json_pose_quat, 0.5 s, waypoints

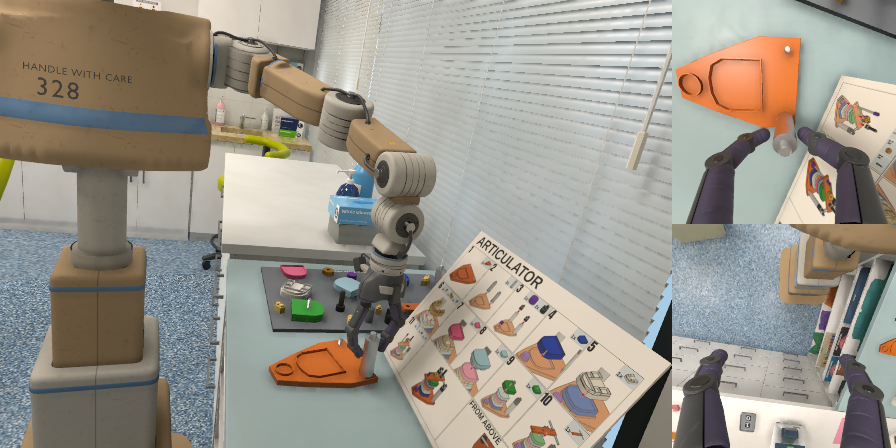R 285 -197 424, 0 0 -100, 0 100 0, 126, tips 0 -74 146, 0 74 147. L 462 463 68, 0 0 -100, -23 97 0, 31, tips 0 24 146, 0 -24 147. Base. Camera 1106 102 509, -88 36 -30, 33 93 15
{"right": {"position": [0.285, -0.197, 0.424], "rotation": [0.001, 0.000, -1.000, 0.000], "gripper": 0.126, "thumb": [0.000, -0.074, 0.146], "index": [0.000, 0.074, 0.147]}, "left": {"position": [0.462, 0.463, 0.068], "rotation": [0.001, 0.114, -0.993, 0.002], "gripper": 0.031, "thumb": [0.000, 0.024, 0.146], "index": [0.000, -0.024, 0.147]}, "base": [0.000, 0.000, 0.000]}

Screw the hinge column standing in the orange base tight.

{"left": {"position": [0.461, 0.464, 0.068], "rotation": [0.002, 0.257, -0.966, 0.003]}}
